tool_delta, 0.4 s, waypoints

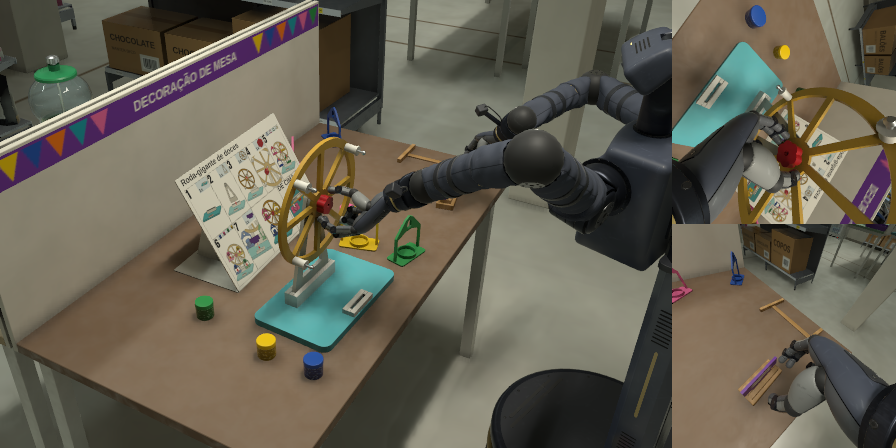R 370 931 1744, -45 89 -11, -3 11 99, 50, tips 15 14 124, 24 79 126, 6 79 125, -10 40 66, -21 39 60. L -11 792 1301, -85 -3 53, 25 -90 36, 50, tips 15 -14 124, 24 -79 125, 6 -79 125, -10 -41 61, -22 -40 56. Base. Camera 1049, 0 54 84, 100 0 0

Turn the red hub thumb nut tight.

R500500500500500500501t499500500i500501500m500500500r500500500l500500499 L500500497500501461501t500500500m500500500r500501504l500500503 B500500500
